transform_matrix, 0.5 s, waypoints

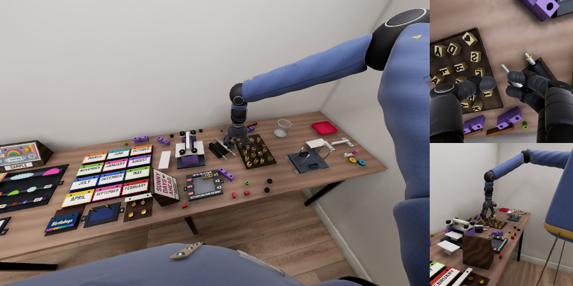R 718 -15 90, 2 -6 -100, -8 100 -6, 17, tips 0 -21 159, 15 19 160, -15 19 161. Base. Camera 136 10 761, 66 12 -75, 18 -98 0
matrix: -0.997 -0.079 0.018 0.718 -0.080 0.995 -0.058 -0.015 -0.013 -0.059 -0.998 0.090; gripper: 0.017; thumb: 0.000 -0.021 0.159; index: 0.015 0.019 0.160; middle: -0.015 0.019 0.161
base: 0.000 0.000 0.000

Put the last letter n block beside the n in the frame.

matrix: -0.997 0.079 0.004 0.818 0.079 0.997 -0.008 -0.097 -0.005 -0.007 -1.000 0.060; gripper: 0.018; middle: -0.015 0.020 0.160
